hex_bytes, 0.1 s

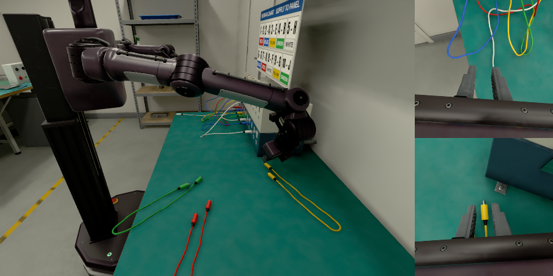R 215 401 609, -13 81 58, 91 -14 39, 24. L -81 310 1214, 55 82 -18, -32 0 -95, 23. Base. Camera 449, -1 46 89, 100 2 0

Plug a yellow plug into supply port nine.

7D07FE855800800800C81800800800800800800C95800800800
